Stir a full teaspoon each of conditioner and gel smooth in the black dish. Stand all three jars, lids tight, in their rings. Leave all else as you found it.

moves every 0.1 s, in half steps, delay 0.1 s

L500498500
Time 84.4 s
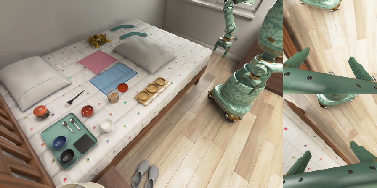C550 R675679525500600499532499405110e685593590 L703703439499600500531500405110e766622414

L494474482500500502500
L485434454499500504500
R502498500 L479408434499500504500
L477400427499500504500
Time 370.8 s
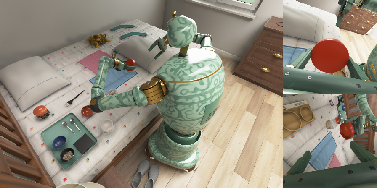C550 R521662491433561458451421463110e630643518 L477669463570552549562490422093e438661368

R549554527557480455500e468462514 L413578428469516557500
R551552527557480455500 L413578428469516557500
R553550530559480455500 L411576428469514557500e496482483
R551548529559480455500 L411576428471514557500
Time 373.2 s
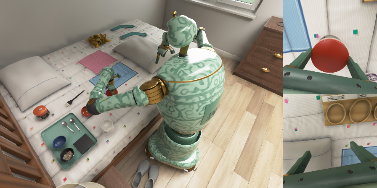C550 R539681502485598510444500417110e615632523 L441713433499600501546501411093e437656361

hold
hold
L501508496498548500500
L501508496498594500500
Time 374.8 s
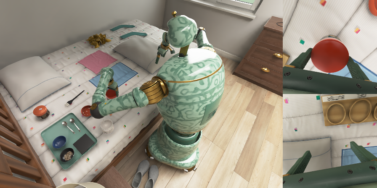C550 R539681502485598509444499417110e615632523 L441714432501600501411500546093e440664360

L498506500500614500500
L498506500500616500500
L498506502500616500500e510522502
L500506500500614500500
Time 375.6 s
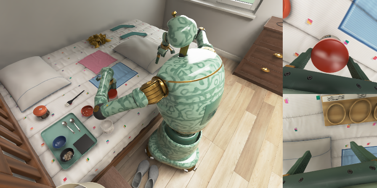C550 R539681502485598510444500417110e615632523 L440714433500600500555500584093e442670361

L504504501500614498500
L504504501500606498500
L502504500500570498500
hold
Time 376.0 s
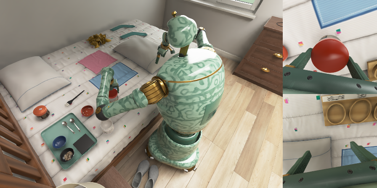C550 R539681502485598510444500417110e615632523 L441714433499600500598501521093e444673362

hold
hold
hold
hold
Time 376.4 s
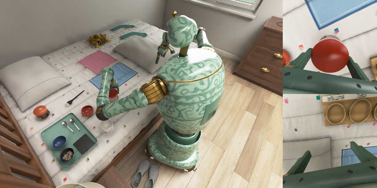C550 R539681502485598510444500417110e615632523 L441714433499600500599501517093e445674362

hold
L502482498
L502460498
L500446500
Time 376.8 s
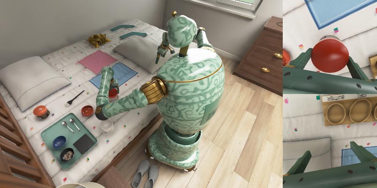C550 R539681502485598509444500417110e615632523 L441712433500600500599500516093e444673362

L502446502500492500500
L508458510500452500500e483468515
L518470520500408500500e483468521
L523474525500386500500e484462525
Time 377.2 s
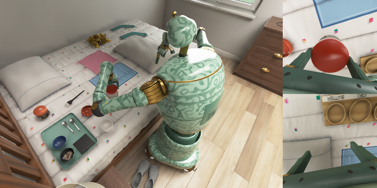C550 R539681502485598510444500417110e615632523 L443701435500600500587500549093e439664365

L523474525500382500500e484460525
L521474525500382500500e486462528
L523476527500382500500
L523474527500384500500
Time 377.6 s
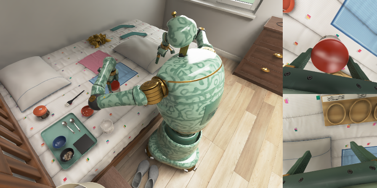C550 R539681502485598510444500417110e615632523 L447697440500600500529500596093e437658369

L523474525500382500500
L523474525500380500500
R492502498502498502500 L523474525500380500500
R451508489509492524500 L523474525500384500500
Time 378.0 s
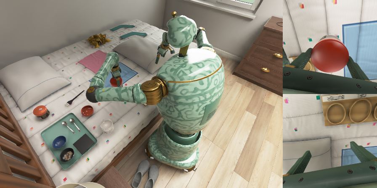C550 R539681502485598510444500417110e614633523 L453691447500600500436500577093e434646377

R407512478518486547500 L521474525500382500500e500462531
R386514471522480558500 L523476525500382500500e501462531
R382512468521480562500 L523476525500382500500e503458531
R388508461521480564500 L523474525500382500500e505454532
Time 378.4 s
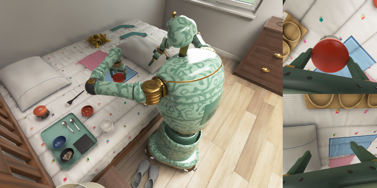C550 R520684498454587518454494411110e609641523 L457687452500600500401500512093e434640382

R398506453521478564500 L523472525500382500500e506452528
R411506438523478564500 L521474525502382500500e508452528
R423504422523478564500 L523474527502382500500e512450531
R434502410521480564500 L523474525500382500500e514450530
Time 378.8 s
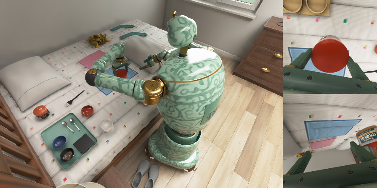C550 R499686487419555519471491405110e604660519 L461682457500600500428500431093e436629389

R441500405521480564500 L523474525500382500500
R446502400521480564500 L523474525500382500500
R453504404520480560500e483590429 L521476525502390500500
R473502435514486540500e489552455 L513484515502430502500
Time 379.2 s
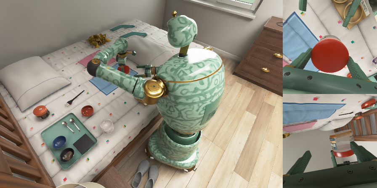C550 R486687468401512512488497401110e600682506 L466677463500600500506500400093e439618395

R491500474e498518483
Re503502497 L502496498500496500500
hold
hold
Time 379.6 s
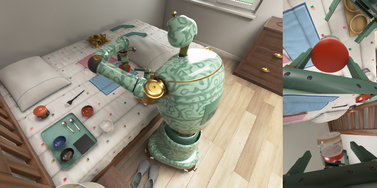C550 R484687463400500508492500400110e598688500 L467676464500600500526500404093e441614397

hold
hold
R471496502
R440494505
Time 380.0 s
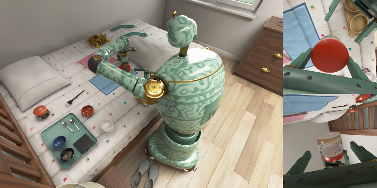C550 R483687463400500508492500400110e598688500 L467676464500600500526500404093e441614397

R427494507
R433498506
R450498504e454490496
R465498501
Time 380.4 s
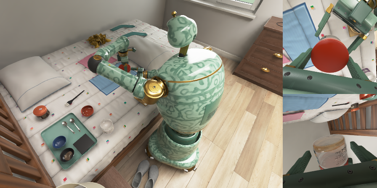C550 R468687465400500508492500400110e584687498 L467676464500600500526500404093e441614397

R482498500
hold
hold
R502500500500500500460
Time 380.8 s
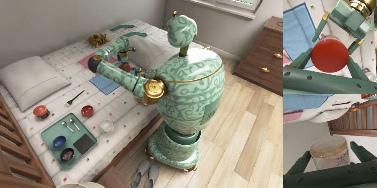C550 R465686465400500508492500400110e582687498 L467676464500600500526500403093e441614397

R502500500500500500460
R500498498500500500467
hold
hold
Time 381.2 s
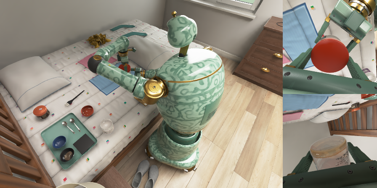C550 R465687465400500508492500400092e582687498 L467676464500600500526500403093e441614397

hold
hold
hold
hold
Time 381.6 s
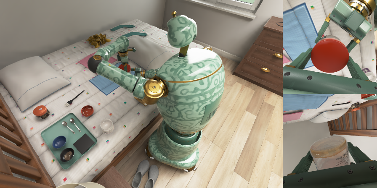C550 R465687465400500508492499400092e582687498 L467676464500600500526500403093e441614397

L500498498500546500500
L500498498500594500500
L500500498500614500500
R502500500 L500500498498614500500
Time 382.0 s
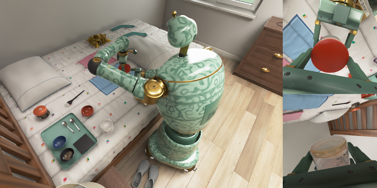C550 R465686465400500508492500400092e582687498 L467676464500600501473501404093e440619397

L501500496498612500500e495542503
L499498496500612500500
L499498496500612500500
L498498498500614502500
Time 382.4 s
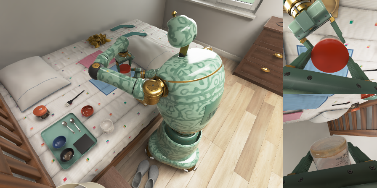C550 R465686464400500508492500400092e582687498 L467676464501600501415501447093e439626397

R502500502500500500500 L498498498498614502500
R502500502 L497498497498612502500e503538507
L497498497500614502500
L496498499500614502500
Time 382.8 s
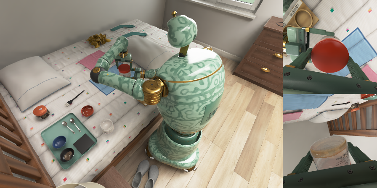C550 R465686464400500507493500400092e582686498 L467676464501600501407501537093e439636398

L498498500500614502500
L498498500500614502500e508538510
L496498499500612502500e507528508
L496498499500606502500e503512505
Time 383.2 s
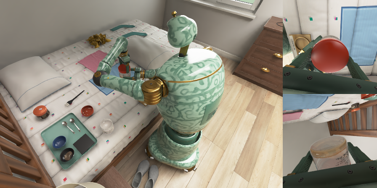C550 R465686464400500508492500400092e582686498 L467676464501600500455500589093e440641399

L498496500502568502500
L498496500502526502500
hold
hold
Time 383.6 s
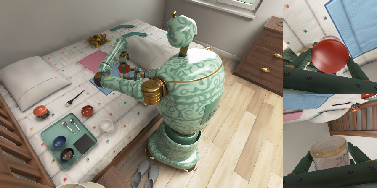C550 R465686465400501508492500400092e582686498 L467676464501600500495500600093e441644400

L498496500500538502500e498490500
L498496500500576502500e500492500
L498496500502592502500e500496500
L498496500502594502500e500496502
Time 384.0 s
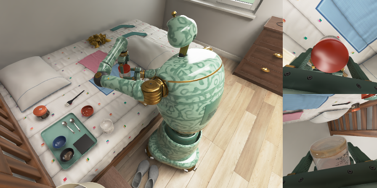C550 R465686465400500508492500400092e582686498 L467676464501600500538499592093e441643400

L498498500500594502500e500496502
L500496500500594502500e502498502
L500494498500566502500
L502496498500532502500
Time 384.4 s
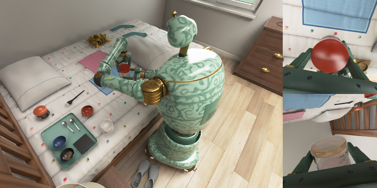C550 R465686465401500512488500401091e582688497 L466676465501600501578499562093e441643400

hold
hold
R503498495500488500519
hold
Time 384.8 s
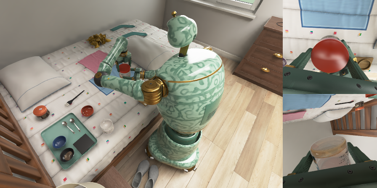C550 R465687465401500513487500401091e581688496 L466676465501600501580499559093e441643400

hold
hold
R507500497
R538500496
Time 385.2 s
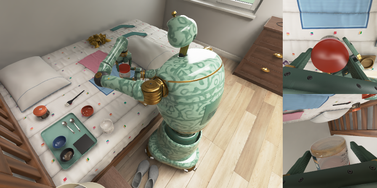C550 R465687465400500508492500400110e582687498 L466676465500600500584500554093e441643400

R571498493
R590498491e575506514
R586498492e573502512
R552498495500500502500e546500506
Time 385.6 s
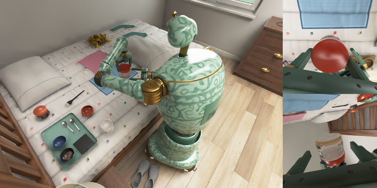C550 R480687464400501508492500400110e593688500 L466676465500600500584500555093e441643401

R519498496e516500499
R502498498e502502498
hold
hold
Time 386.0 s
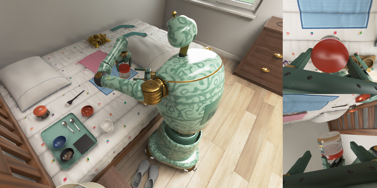C550 R484687463400500508492500400110e599688500 L466676465500600500584500555093e441643400

hold
R523496544492508480500
R548496588484514460500e540430562
R561496605482516451500e545402575
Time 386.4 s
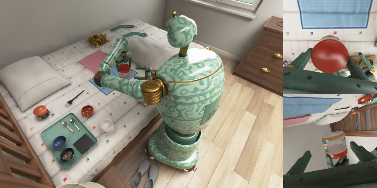C550 R488686469401510511489497401110e601686502 L466676465500600500584500555093e441643401

R561496605484516450500 L509502498500498500500
R564494604485516448500 L548518494500488500500
R570494603483516447500 L594536490500478500500
R579494599481518447500e546388532 L619546489500474500500
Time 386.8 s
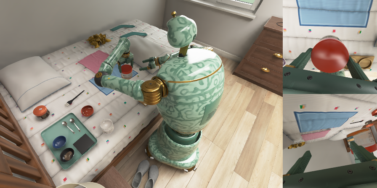C550 R501686491413546518476492403110e610665516 L473679464500600500580500560093e442644401

R586492592481518445500 L619548487500472500500
R592490587481518445500 L619548487500472500500
R594490586481520445500 L619546487500472498500
R594490584481520445500 L619546487500472498500
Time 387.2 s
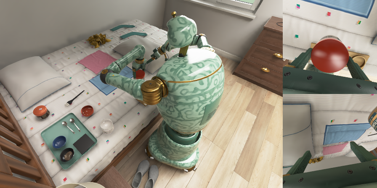C550 R521684513443580519458492410110e623641521 L502691461499600500564500577093e450648413

R595486582481518445500 L619548487500472500500e559526558
R597484582481516445500 L619548489500472500500
R592484577482516449500 L613544490500474498500
R557490547489510467500 L569526492500484498500
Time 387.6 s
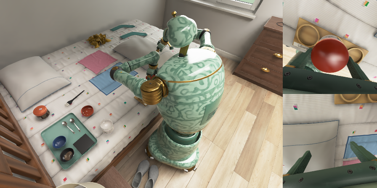C550 R539682528475596513447497415110e625634520 L524700459499600500549500587093e460652422

R521494517495504485500 L525508497
hold
hold
L488504508494498489500
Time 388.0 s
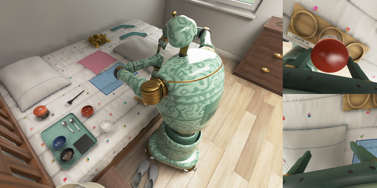C550 R543681532486599509444500417110e623631521 L530703459500600500545500589093e465654426

L474510515489498477500
L470516514489500477500
L479518512493500484500
L488520508497500493500
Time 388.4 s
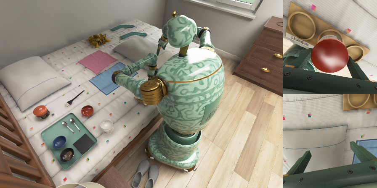C550 R543681532486599509444500417110e623631521 L525705462514599493545500590093e462660421

L489518504
L489510504502500502500
L493504503503500507500
L502506498507500516500e510498510
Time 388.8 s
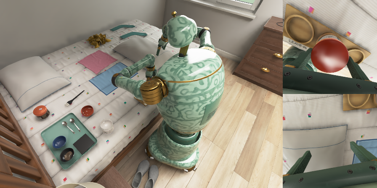C550 R543681532486599510444500417110e623631521 L523709463515599493544500590093e461663419

L511510494513500523500
L511514494512500521500
L509514496506500511500
hold
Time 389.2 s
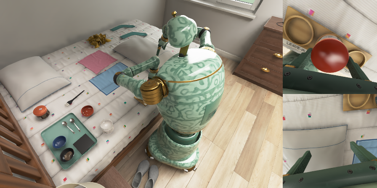C550 R543681532486599510444500417110e623631521 L524711462501600500544500590093e464662421

L502504498
L502504498500500500500
hold
hold
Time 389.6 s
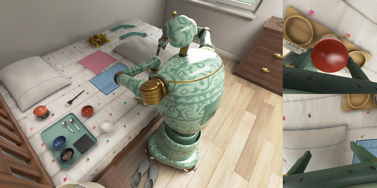C550 R543681532486599510444500417110e623631521 L525711462500600500544500590093e465662422

L500504498500500498516
hold
L502504498500500500500
hold
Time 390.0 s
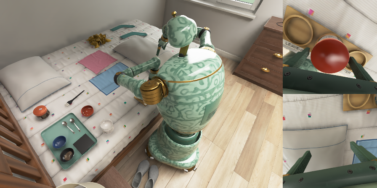C550 R543681532486599509444500417110e623631521 L525712462500600500544500590109e465663422

L500494498
L500470500
L500442500
L500430500
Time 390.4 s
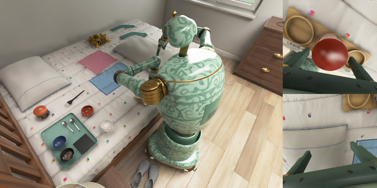C550 R543681532486599510444500417110e623631521 L525706462500600500544500590109e464658424

L500434498
L500458498
hold
hold
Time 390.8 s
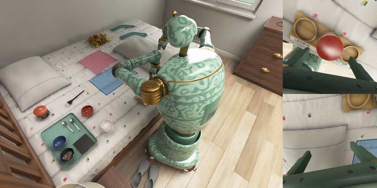C550 R543681532486599510444500417110e623631521 L525697462500600500545500590109e462649426

hold
hold
hold
hold
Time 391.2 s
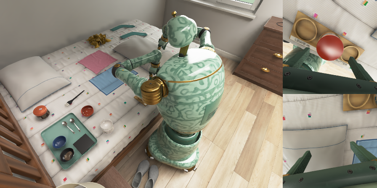C550 R543681532486599510444500417110e623631521 L525697462500600500545500590109e463650426

hold
L459504471500506500500e465514464
L417508441500514500500e429522423
L398510425500518500500e417522400
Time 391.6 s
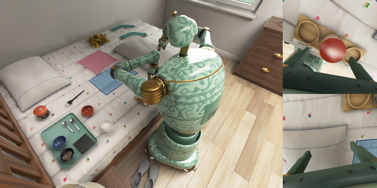C550 R544681532486598509444500417110e623631521 L519698458500600500547500588109e460651423

L400508425500518500500e425516392
L401508427498516500500e435514384
L399510427498516500500e445512374
L399510427498516502500e455510369
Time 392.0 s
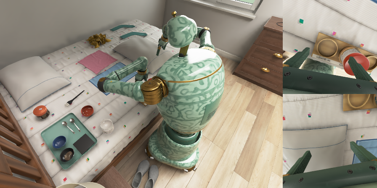C550 R543681532486598509444500417110e623631521 L498700443501600501558499582109e444655400

L397510427500518502500
L399510427500518502500
L400508423500516502500
L405508420498516500500
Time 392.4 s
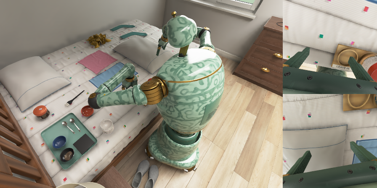C550 R543681532486599509444500417110e623631521 L476702427500600501568499573109e436656371

L408510417498516500500
L415510412500516502500
L423508403500516502500
L433508395500516500500
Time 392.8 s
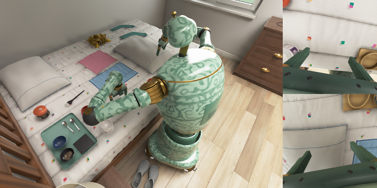C550 R543681532486599509444500417110e623631521 L457704409500600500576500565109e439650342

L442508389500516500500
L451506387500516502500
L459506385500514502500
L465506380500514500500
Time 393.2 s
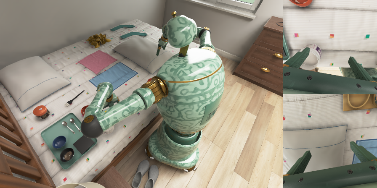C550 R543681532486599509444500417110e623631521 L445706386500600500583500556109e449632319

L471506387500514500500
L483502429
hold
L500500498
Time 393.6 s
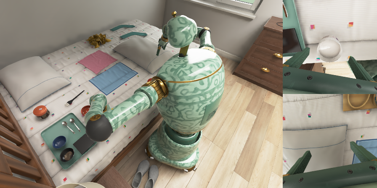C550 R543681532486598510444500417110e623631521 L440707367500600500587500550109e461615309

hold
L500504498
L500530498
L502558498e480534508
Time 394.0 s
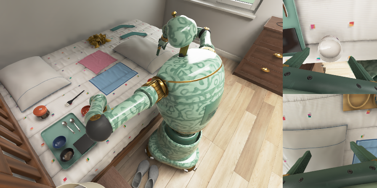C550 R543681532486598510444500417110e623631521 L440710367500600500587500550109e460616309

L502572498
L502572500
L502562498
L502546500
